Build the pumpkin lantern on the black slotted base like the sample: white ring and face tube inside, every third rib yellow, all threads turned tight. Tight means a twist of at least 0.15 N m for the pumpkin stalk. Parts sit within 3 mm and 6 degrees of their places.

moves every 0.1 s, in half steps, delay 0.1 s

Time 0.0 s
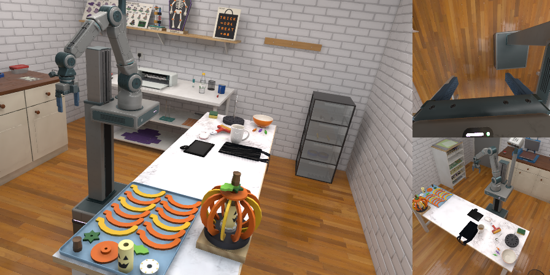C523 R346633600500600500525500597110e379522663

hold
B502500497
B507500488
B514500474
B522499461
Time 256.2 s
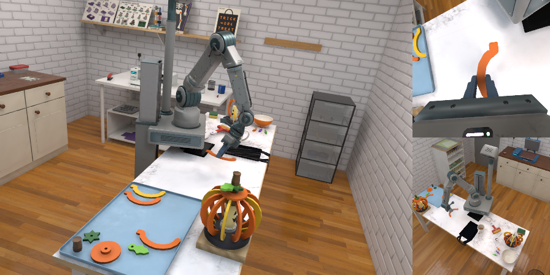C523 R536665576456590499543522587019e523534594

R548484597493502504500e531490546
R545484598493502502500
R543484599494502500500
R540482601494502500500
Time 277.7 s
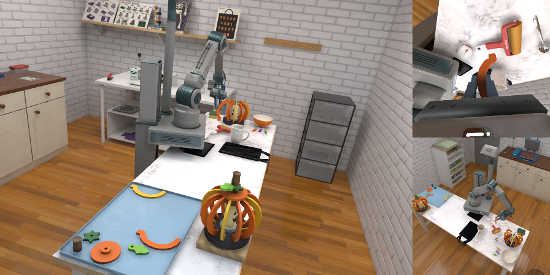C523 R537650724508579439590521539019e520542698

R490508609505502476500
R498512612504500478500e482564564
R508514610505500483500
R529520604504500485500
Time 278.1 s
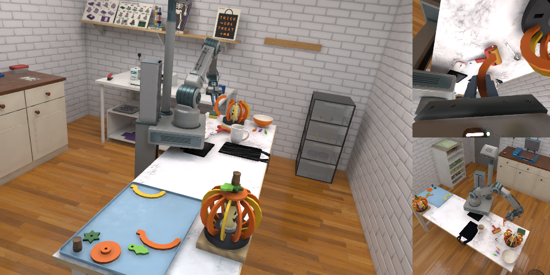C523 R534652748521578441592505539019e514554712

R546526594503500488500
R560532573502500492500
R565536550502498494500
R554536522
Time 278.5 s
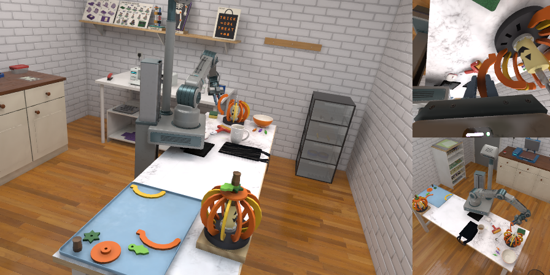C523 R542657768527577442592496538019e514573724

R537532502
R520518495502500501500
hold
R502500499
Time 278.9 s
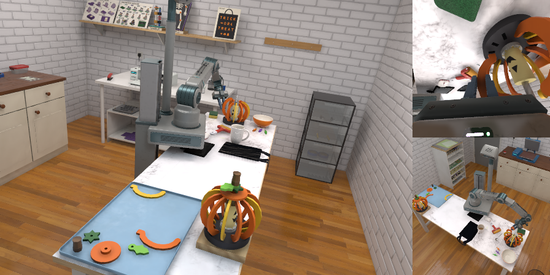C523 R551664771529577443592494538019e517581726

hold
hold
hold
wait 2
R501504498
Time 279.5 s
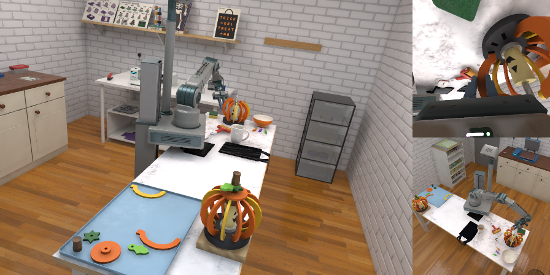C523 R551664771529577443592494538019e517581726

R502506499
R502508499
R502506499
R501508498
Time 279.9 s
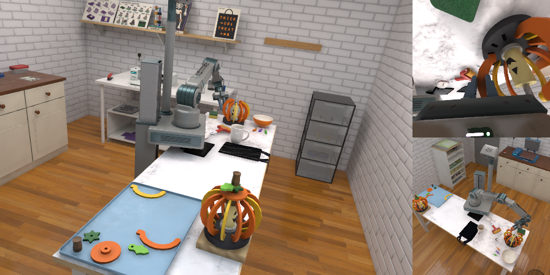C523 R551665771529577443592494538019e518582726

R500508500
R500510500
R500508500
R500510500
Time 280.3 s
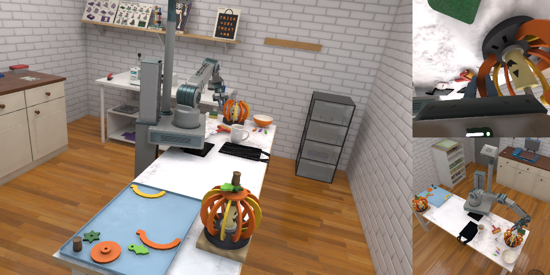C523 R551667771529577443592494538019e518583727

R500510500
R500510500
R501508498
R501508498
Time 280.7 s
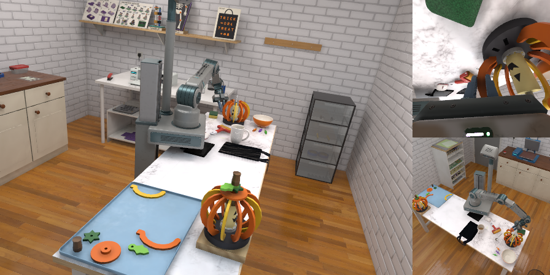C523 R551669771529577443592494538019e518584727

R500508500
R500510500
hold
R500500500500500500500
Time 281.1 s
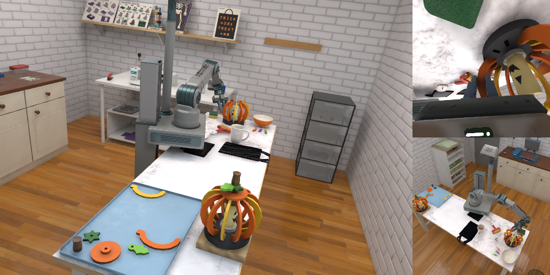C523 R551671771529577443592494538019e518585727

hold
hold
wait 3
R500500500500500500514
hold
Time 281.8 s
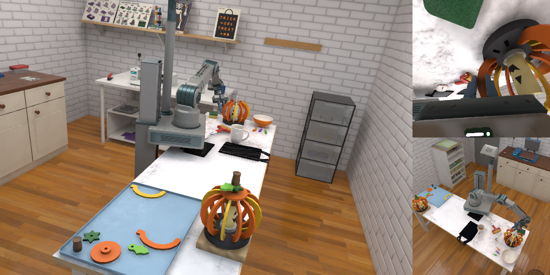C523 R551671771529577443592494538019e518585727

hold
hold
hold
R492496508
R478490521
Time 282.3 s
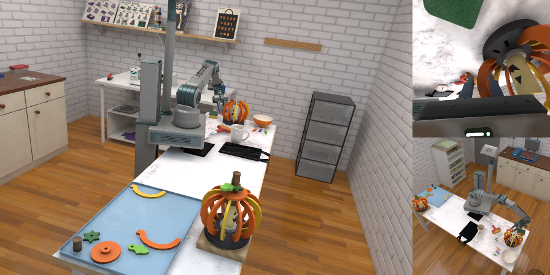C523 R551671771529577443592494538033e518586727

R455482519
R435478502499500502500
R425472471500500506500
R427470442500500508500
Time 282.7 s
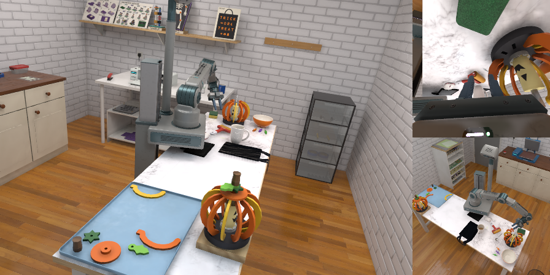C523 R540667773528577443592495538033e513584728

R443472415499502512500
R464476400498502516500
R487480392498502520500e531416440
R500482390498502522500e541426435
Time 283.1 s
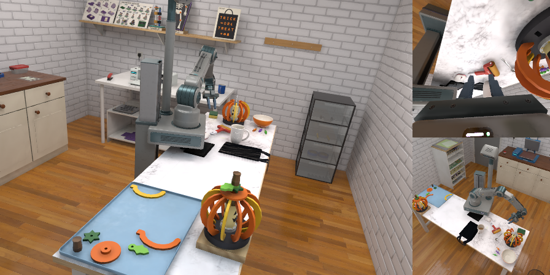C523 R530661754520579442592504538033e511564720

R509484388499502525500
R511486389499504525500
R514488390501504525500
R518488391503502526500
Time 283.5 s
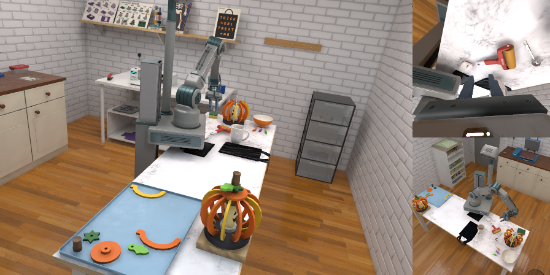C523 R531658730505581441591521536033e519549705

R520488391504502524500
R520490393504502524500
R520492393506502524500
R522494394506502523500
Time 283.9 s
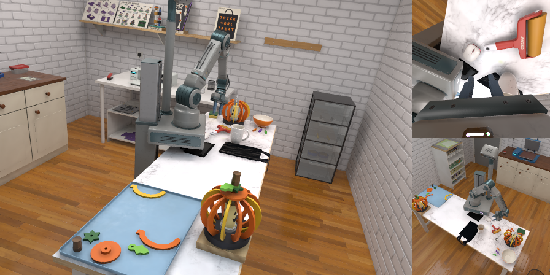C523 R536656707489582444586536536033e526538690

R524494393506502523500e528474429
R525496395508502523500
R525498395511502522500
R524500394511502522500
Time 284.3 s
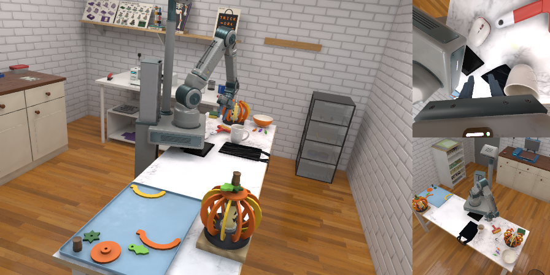C523 R541655684474582449579548538033e531532675

R522502394511502520500
R521504396511500520500
R517504395513500520500
R511506393514502518500
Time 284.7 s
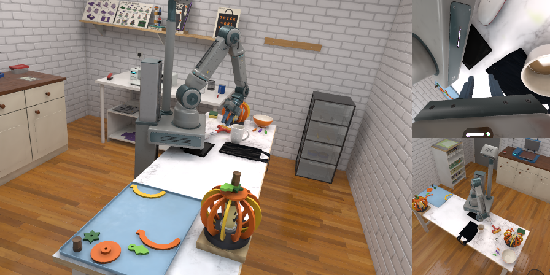C523 R546655662461581457572556542033e535530661

R506508391514502516500
R499508392516500517500
R492508394516500517500e520506431
R486510394516502517500
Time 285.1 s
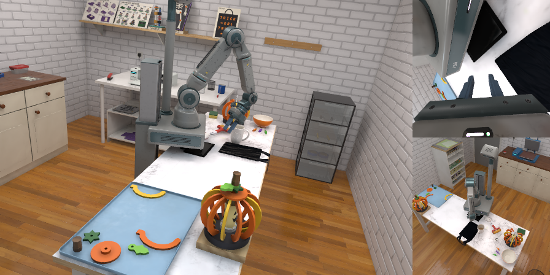C523 R546657638450580467564560548033e539530648

R480512395518502516500
R473512397519500514500
R466510399519500514500
R460510399519502514500
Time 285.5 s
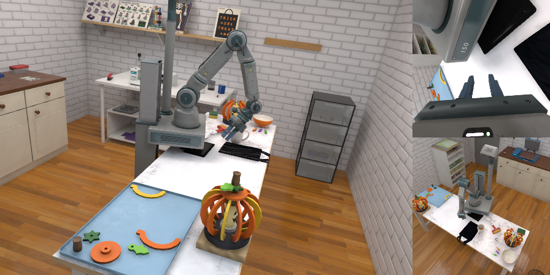C523 R542659616440577479558560556033e543532633

R452512403520502512500
R447512406520500510500
R442510411520500510500
R438510412520500510500
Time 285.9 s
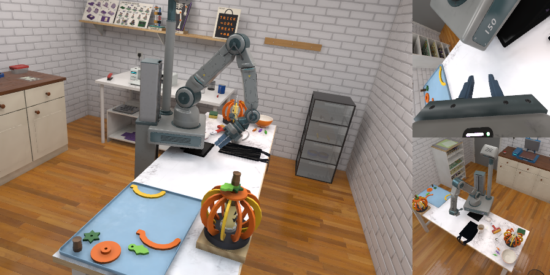C523 R531662595433574492554555564033e543535617

R433510415521502508500
R430508418521502506500e474520422
R427508421523502507500
R424508424524500505500
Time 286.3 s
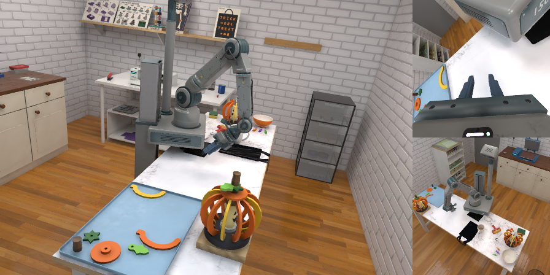C523 R517664577429570505552547572033e540540601

R423510426522500504500
R421510426522502504500
R421510428522502502500
R419510427523500500500
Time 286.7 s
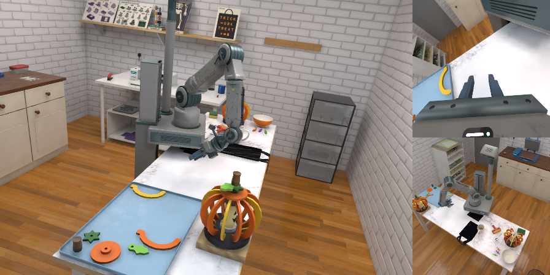C523 R500666560427566518551535578033e533546585

R418510429523500500500
R420510430523502498500
R420512432523502498500
R420514432524500496500
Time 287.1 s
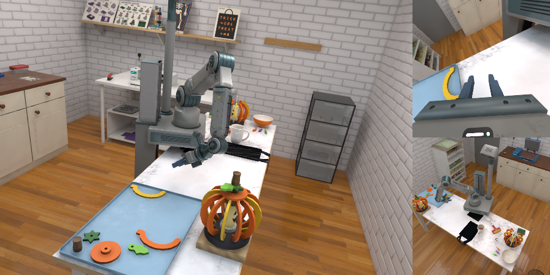C523 R483669545428562531553520583033e523554571

R420516432522500496500e439550445
R420518432518500497500
R420522432513500497500
R422526430511500497500
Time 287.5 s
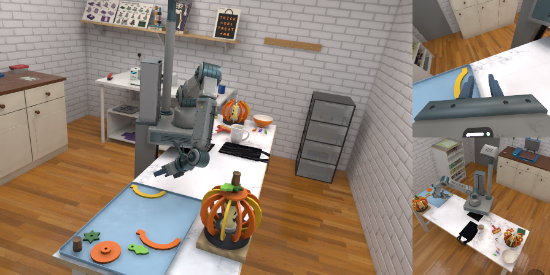C523 R465673530430558541554505584033e511565559

R431530437507500498500
R440534448504500499500
R462536466
R483538485
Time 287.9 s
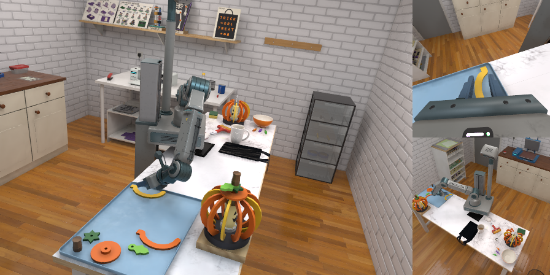C523 R451679517431557545554500584033e501579551

R497528495
hold
hold
hold
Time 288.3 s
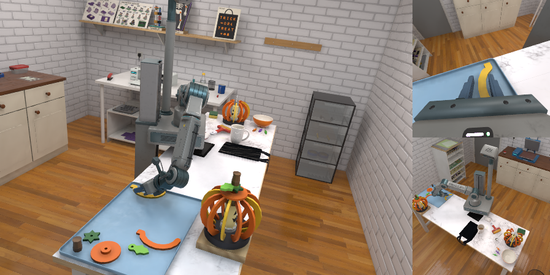C523 R450684516431557544554500584033e499585548

hold
R500502500
R499506502
R499508502501502498500
R499510502
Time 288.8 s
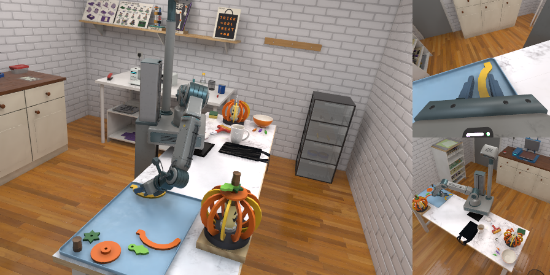C523 R450685516431557544554500584033e500586548

R500510500500502500500
R500510500
R500510500
R500510500
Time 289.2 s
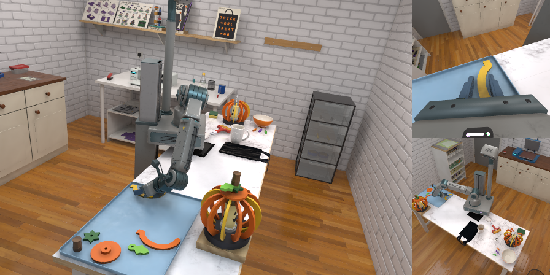C523 R450687516432557545555500583033e499588548

R500510500
R500510500
R500500500
hold
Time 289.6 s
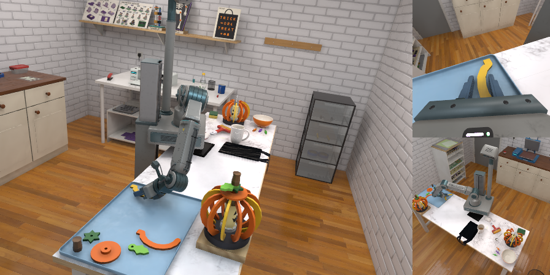C523 R450688516431557545555500583033e499589547

hold
hold
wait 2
R500500500500500500467
hold
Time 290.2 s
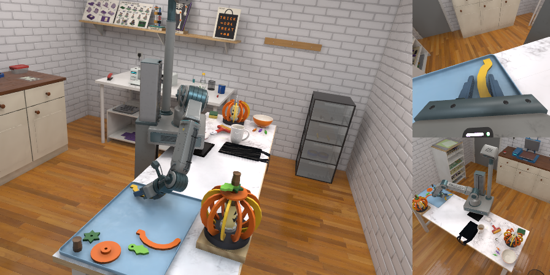C523 R450688516432557545555500583033e499589547

hold
R499500502
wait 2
R500496500
R500478500
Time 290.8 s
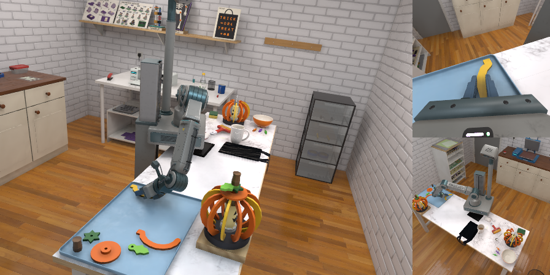C523 R450688516432557545555500583019e499589548

R501456504
R506442523
R513440543
R519442566
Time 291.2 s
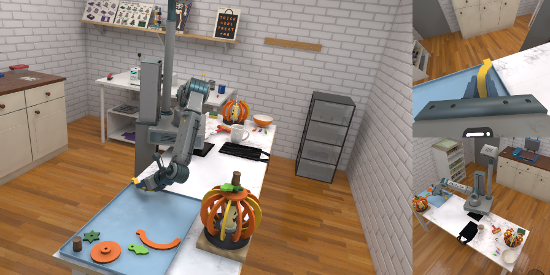C523 R451679519432557545555500584019e500581550

R523444581
R525446588
R526450591
R526452591e510426553
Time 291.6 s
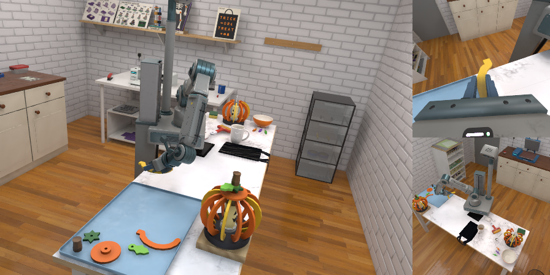C523 R455667536431557545555500584019e505563559

R526452591
R524454590
R524458584
R519466566
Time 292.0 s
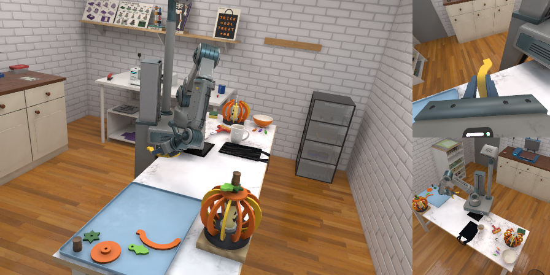C523 R461657556431557545555500584019e507548571

R512476545
R506488523
hold
hold
